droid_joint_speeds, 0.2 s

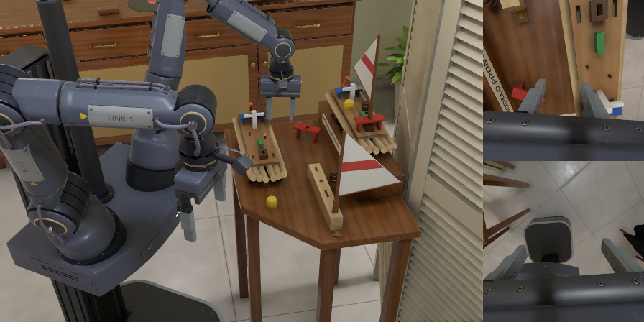R joints -13 11 6 92 -20 85 23, 407 -180 303, 0 0 -100, 0 -100 0, 110. L joints -2 7 -39 111 -15 53 -100, 316 438 142, -1 1 -100, -95 -32 0, 52. Torso joints 486. Base. Camera 812 -841 990, -36 72 -59, 91 41 -4

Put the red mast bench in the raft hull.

[0.00, 0.00, 0.00, 0.01, 0.00, -0.01, 0.00, 0.00, 0.39, 0.65, -0.13, -0.57, 0.31, -0.31, -1.31, 0.16, 0.002, 0.000, 0.000, 0.00]
